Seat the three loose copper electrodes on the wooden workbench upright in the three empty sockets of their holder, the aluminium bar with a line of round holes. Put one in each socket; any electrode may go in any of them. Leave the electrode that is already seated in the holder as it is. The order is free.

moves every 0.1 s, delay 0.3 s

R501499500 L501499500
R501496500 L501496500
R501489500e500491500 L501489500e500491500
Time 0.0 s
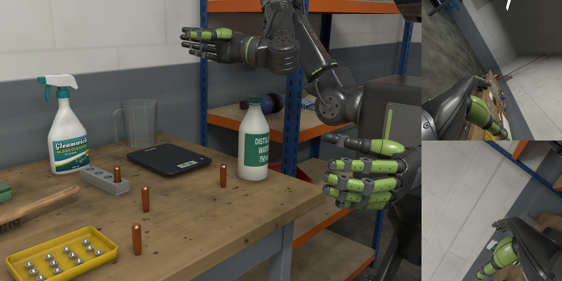C517 R487508479402486487487500599096t515488623i521606624m504606625r487607622l472604602e547490526 L541543376404484521523495597096t515512623i521394624m504394625r487393622l472396602e633605358

R502481499e500481499 L501481499e501482500
R502475499e500477499 L502476499e501477500
R502476499e501478500 L502477499e500478500
R501479500e499479500 L501480500e501480500
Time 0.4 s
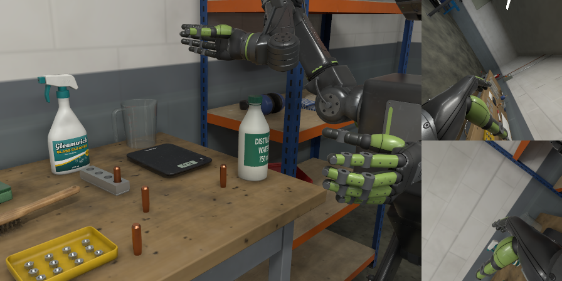C517 R487505479402487487487500599096t515488623i521606624m504606625r487607622l472604602e547488527 L541540377404484522523495597096t515512623i521394624m504394625r487393622l472396602e632604358

R501486500e498484499 L501487500e503486501
hold
hold
R502499500
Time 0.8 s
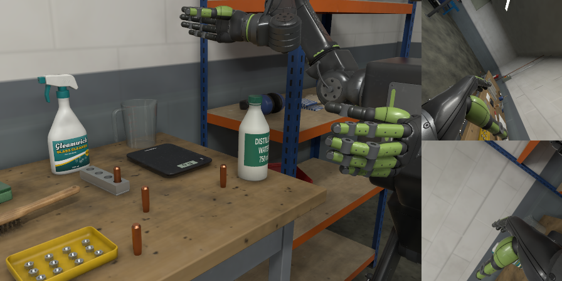C517 R487496479402486487487500599096t515488623i521606624m504606625r487607622l472604602e547479526 L541531376404484522523495597096t515512623i521394624m504394625r487393622l472396602e632594358

hold
hold
hold
Ri501500500r500494501l500499500
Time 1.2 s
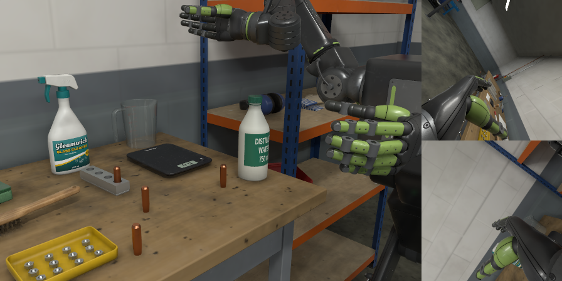C517 R487496479402487487487500599096t515488623i521606624m504606625r487607622l472604602e547477526 L541531376404484521523495597096t515512623i521394624m504394625r487393622l472396602e633593358

Ri502500500m501500500r500467498l502482507
Rm502500500r502438474l505451500
Rm502500500r502445453l507438474
Ri501500500r503470452l505457455
Rl503484459
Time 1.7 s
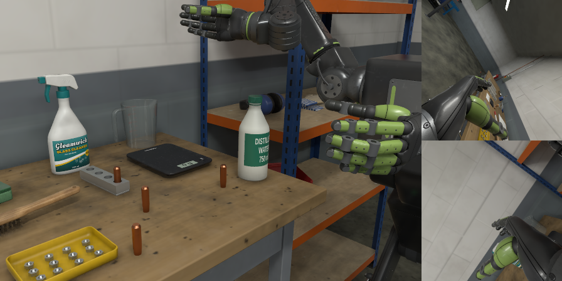C517 R487496479402487487487500599096t515488623i522605624m504606625r487584622l473593607e547477526 L541530376404484521523495597096t515512623i521394624m504394625r487393622l472396602e633593358

Rl500499480
Rl501500496
R502499500501500499500t500510501i500486501m500489500r500501496l500501498
R501501499502499498500t500512501i500485501m500488500
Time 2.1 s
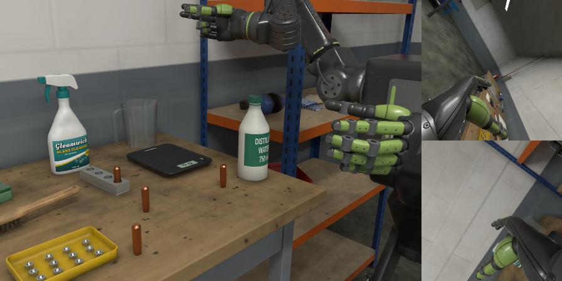C517 R487496479402487487487500599096t515488623i524605624m506606625r490540571l479538564e547477526 L541530376404484521523495597096t515512623i521394624m504394625r487393622l472396602e633593358

R501504498503498495500t500513501i500487500m500488500
R501507497506498491500t500512500i500489500m500488500
R502509496508497488500t500513500i500488500m500488500
R502510495510496486500t500512500i500488500m500488500
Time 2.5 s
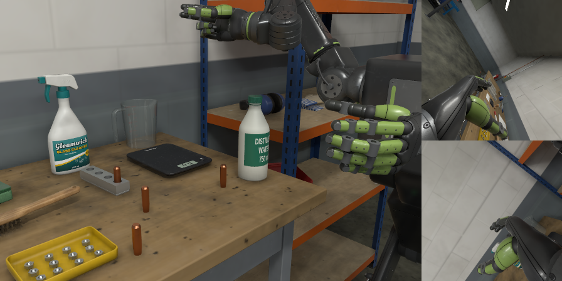C517 R487496479402489486486498599081t515498624i524592626m506596625r490540567l478539560e547477526 L541530376404484521523495597096t515512623i521394624m504394625r487393622l472396602e633593358

R502512495510496484500t500511500i500489500m500488500
R502513495510496484500t500510500i500495500m500489500
R502513495510496485500t500503500i500496500m500495500
R502514495510496485500t500502500m500497500
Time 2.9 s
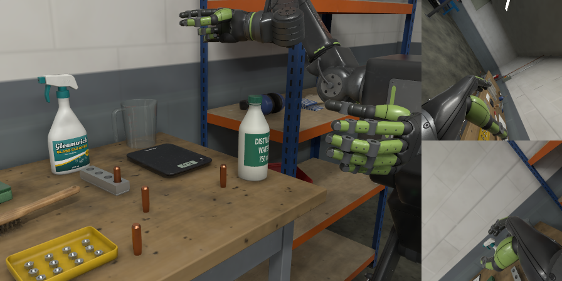C517 R487502477402510481480489597052t515512624i524578625m506581625r490541566l478539560e549477529 L541530376404484521523495597096t515512623i521394624m504394625r487393622l472396602e633593358

R502514495510496485500
R502514496511496484500t500507499i500496499m500496499r500500498l501500498
R503515496511496484500t500502500i500499500m500499500r501500500l501500500
R503516496510496485500t500501500i500501500
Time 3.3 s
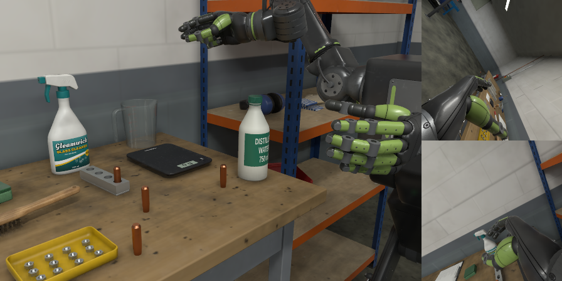C517 R487509475409535479471480594039t515518624i524572625m506573625r490541566l478539560e550478530 L541530376404484521523495597096t515512623i521394624m504394625r487393622l472396602e633593358

R503517496510496485500r500500501
R504517497510496485500
R504518497510496485500m500501500
R505519497510496484500
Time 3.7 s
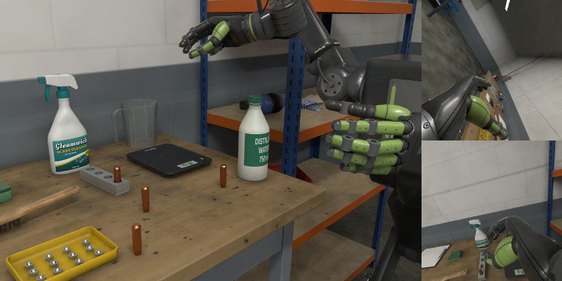C517 R488517473420558481461474588035t515521624i524572625m506572625r491540566l479539560e549478531 L541530376404484521522495597096t515512623i521394624m504394625r487393622l472396602e633593358

R505520497510496484500
R506521498511496485500
R507523499511496485500
R508524499510496485500
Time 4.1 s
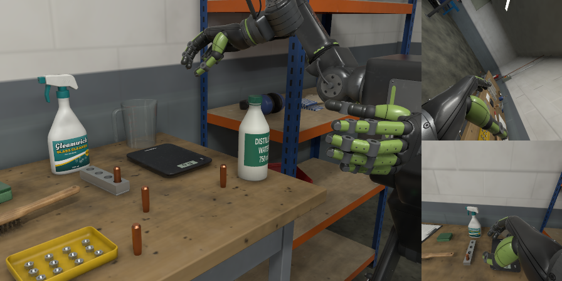C517 R490526472437577487449472581036t515521624i524572625m506573625r490540566l479539560e547478529 L541530376404484521522495597096t515512623i521394624m504394625r487393622l472396602e633593358

R508525499510496484500
R509526500510496484500
R510528501510496485500
R511530502510496485500
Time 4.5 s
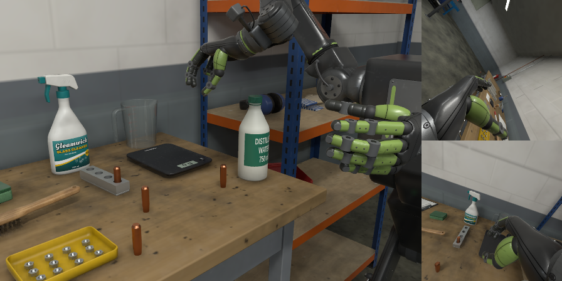C517 R493538472457590497438473574036t515521624i524572625m506573625r490540566l479539560e544479526 L541530376404484521522495597096t515512623i521394624m504394625r487393622l472396602e633593358

R513533502510496485500e478511489
R514536503510496485500e472518491
R515538505510496485500e475516488
R516540506510497486500e479512484
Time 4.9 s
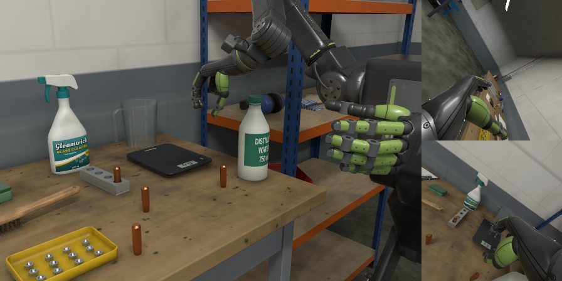C517 R498551473478597510428477566036t515521624i524572625m506573625r490540566l479539560e539480521 L541530376404484521522495597096t515512623i521394624m504394625r487393622l472396602e633593358

R516537506508497488500e482510482
R513531504505498491500
R509523503503499495500
R506515502502499498500
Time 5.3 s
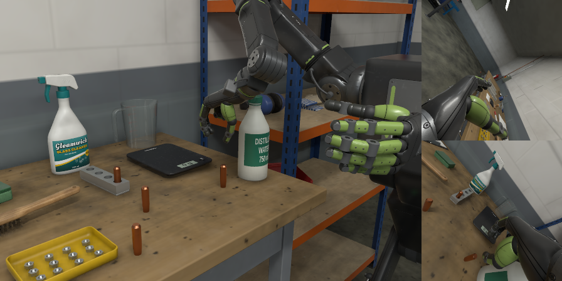C517 R505568475498597523421485559036t515521624i524572625m506573625r490540566l479539560e528486516 L541531376404484521522495597096t515512623i521394624m504394625r487393622l472396602e633593358

R503508501501499499500
hold
hold
hold
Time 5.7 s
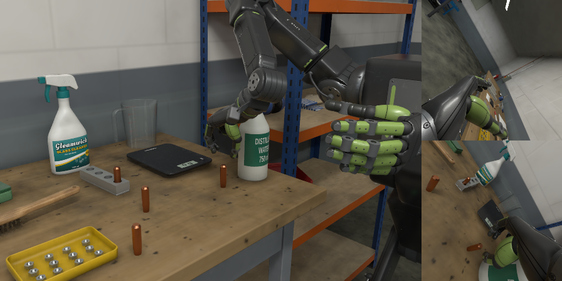C517 R508578477505596528419487557036t515521624i524572625m506573625r490540566l479539560e523489510 L541531376404484521522495597096t515512623i521394624m504394625r487393622l472396602e633593358

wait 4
R503498500
hold
R502498500
hold
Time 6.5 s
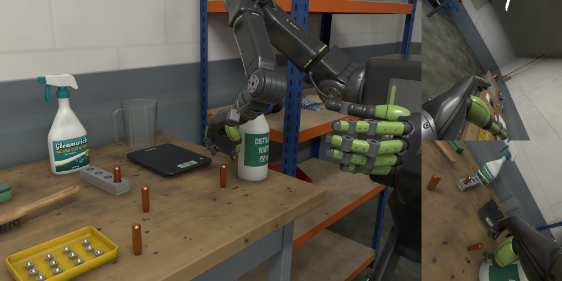C517 R508578477505596528418488557036t515521624i524572625m506573625r490540566l479539560e522489510 L541530376404484521523495597096t515512623i521394624m504394625r487393622l472396602e633593358

hold
R501502500
R501505501t500504500i500496500m500496500
R501511502t500505499i500498499m500498499r500500499l500500499
R501516502t500503500i500497500m500496500r500499500e489514498
R501519502t500505499i500498500m500498499r500500499e485521500
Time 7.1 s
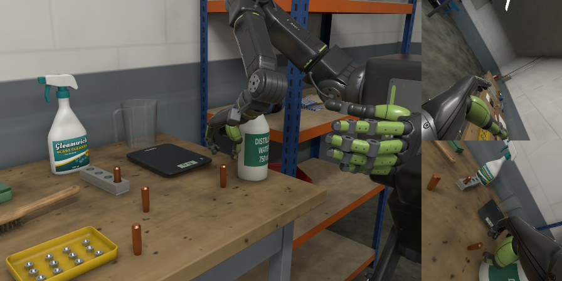C517 R508578477505596528418488557036t515521624i524572625m506573625r490540566l479539560e522489509 L541530376404484521523495597096t515512623i521394624m504394625r487393622l472396602e633593358

R501518501t500500501m500498501r500500501e487518497
R501514501t500505499m500498499r500500499
R502508500t500499500m500501500r500500501l500500501
R502503500m500501500
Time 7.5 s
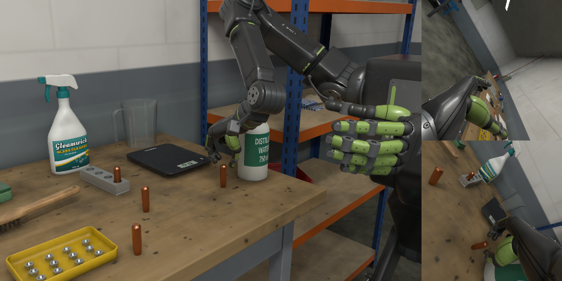C517 R508585477505596528418488557028t515526624i524569625m506569625r490540566l479539559e518495508 L541531376404484521523495597096t515512623i521394624m504394625r487393622l472396602e633593358

Rt500497501m500501501
hold
Rt500504500i500495500m500495500r500500499
Rt500505500m500496500
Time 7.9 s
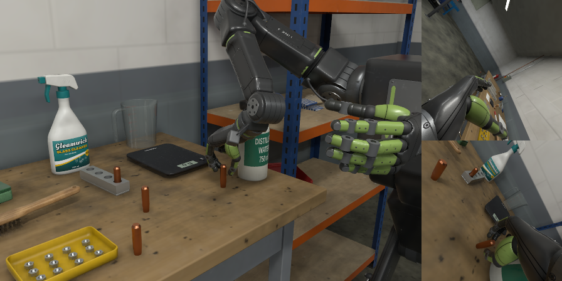C517 R508590477505596528418488556026t515527624i524568625m506569625r490540566l479539560e516498507 L541530376404484521523495597096t515512623i521394624m504394625r487393622l472396602e633593358

Rt500507499i500498500m500497499l500500499
Rt500503500i500497500m500496500
Rt500503500i500496500m500495500
Rt500502500l501500500
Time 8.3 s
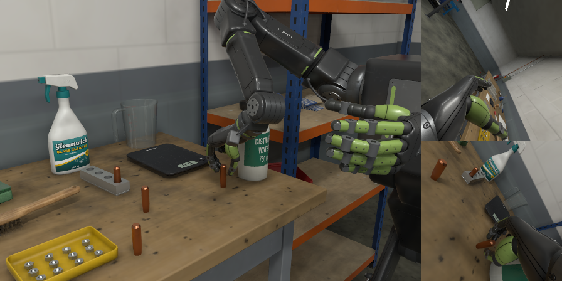C517 R508590478505596528418488557020t515529624i524564625m506565625r490540566l479539560e516498507 L541530376404484521523495597096t515512623i521394624m504394625r487393622l472396602e633593358

Rt500503500i500495500m500495500
Rt500504500
Rt500505499i500498499m500498499
Rt501511496i499497498m500496497r500500497l500500498
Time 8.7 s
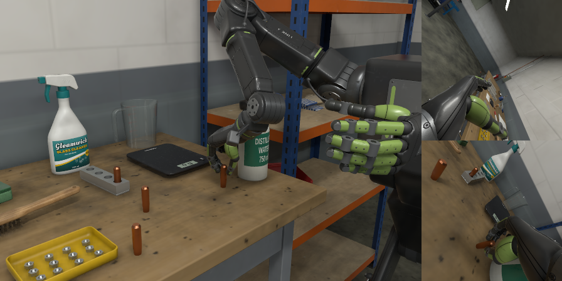C517 R508590478505596528418488557013t515533624i524560625m506561625r490540566l479539559e516498507 L541530376404484521523495597096t515512623i521394624m504394625r487393622l472396602e633593358

Rt502516494i498494497m500493496
Rr500500497l501500497
Ri499492498m500492497r500500497
Rl501500498
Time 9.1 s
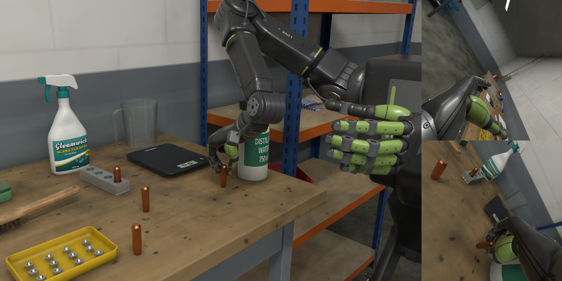C517 R508590478505596528418488557010t516535624i524559625m506560625r490540564l479539558e516498507 L541530376404484521523495597096t515512623i521394624m504394625r487393622l472396602e633593358

Rt501514495r500500497l500500498
R501498500r500500497l500500498
R501493500
R501487500r500501498l500501498
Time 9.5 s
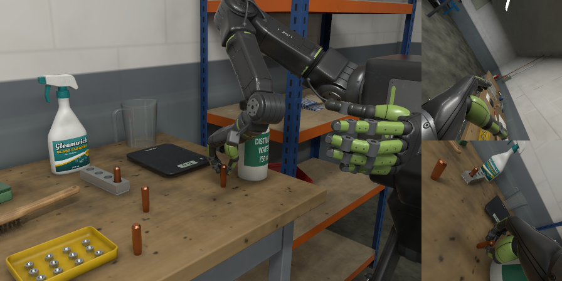C517 R508590478505596528418488557009t516535624i524559625m506559625r490540561l479540555e516498507 L541530376404484521523495597096t515512623i521394624m504394625r487393622l472396602e633593358

R499480500
R493474500500499500500
R477473501500495500500r499501499l500501498
R462476502500490500500
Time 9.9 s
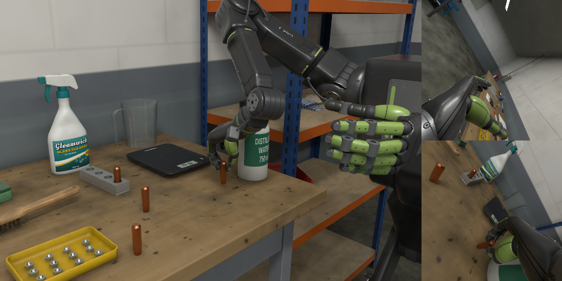C517 R508586478505596528418488556009t516535624i524558625m507559625r491540558l479540553e517497508 L541531376404484521523495597096t515512623i521394624m504394625r487393622l472396602e633593358

R452484504500487500500
R447491504500485500500r500501499
R445496504500485500500
R446498503500485501500
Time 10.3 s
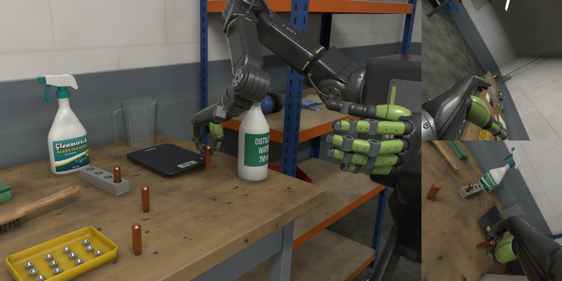C517 R496576478503596528413489548009t516535624i524558625m507559625r490541557l478541551e521495518 L541530376404484522523495597096t515512623i521394624m504394625r487393622l472396602e633593358

R446499503500485501500
R445499504499485501500
R445499504499484501500
R445499504500484501500
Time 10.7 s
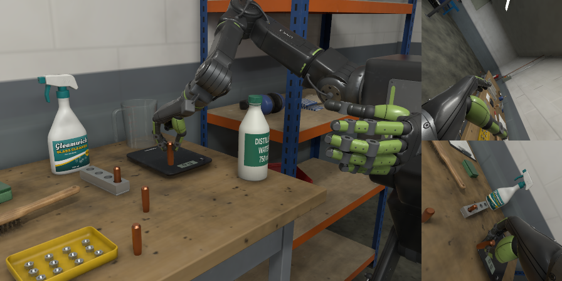C517 R472575480498596528405489529009t516535624i524558625m507559625r490542556l478541551e522500526 L541530376404484522523495597096t515512623i521394624m504394625r487393622l472396602e633593358

R446500504500486501500
R448501503499488501500
R456504503499491501500
R467506502
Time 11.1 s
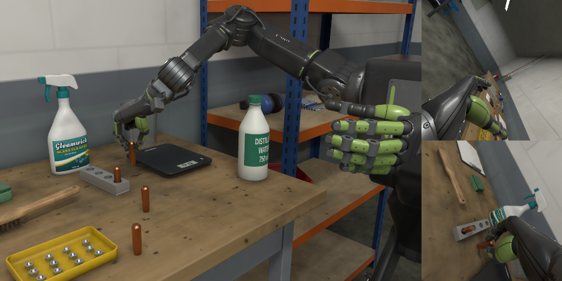C517 R447575482492596527401490507009t516535624i524558625m507559625r490542556l478541551e519505527 L541530376404484521523495597096t515512623i521394624m504394625r487393622l472396602e633593358

R481507501500498502500
R493506499
R499503499
hold
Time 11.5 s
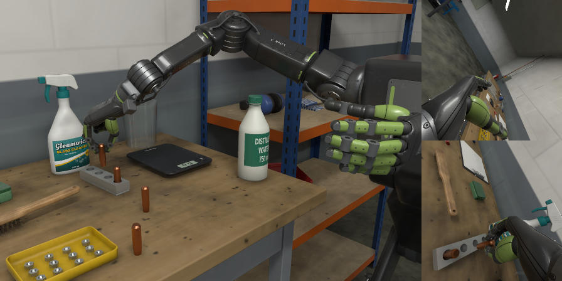C517 R430578484490596526401490497009t516535624i524558625m507559625r490542556l478541551e515508522 L541531376404484521522495597096t515512623i521394624m504394625r487393622l472396602e633593358

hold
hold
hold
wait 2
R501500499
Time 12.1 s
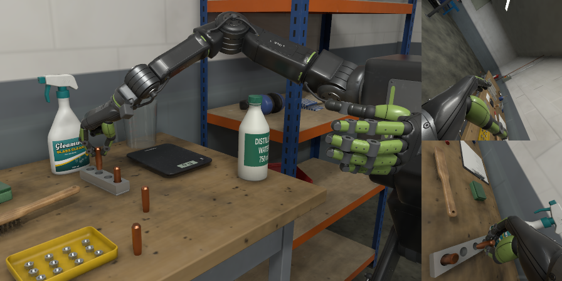C517 R428579483488596525401489496009t516535624i524558625m507559625r490542556l478541551e514509520 L541531376404484521522495597096t515512623i521394624m504394625r487393622l472396602e633593358

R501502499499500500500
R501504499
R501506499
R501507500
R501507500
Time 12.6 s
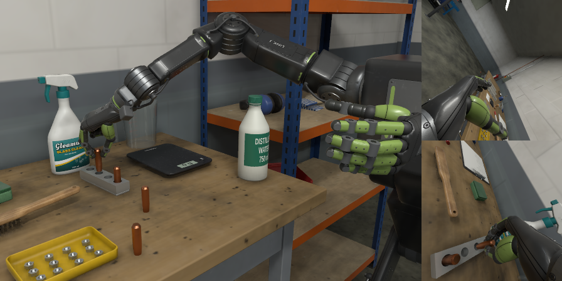C517 R428581483488596525401489496009t516535624i524558625m507559625r490542556l478541551e513510520 L541530376404484521523495597096t515512623i521394624m504394625r487393622l472396602e633593358

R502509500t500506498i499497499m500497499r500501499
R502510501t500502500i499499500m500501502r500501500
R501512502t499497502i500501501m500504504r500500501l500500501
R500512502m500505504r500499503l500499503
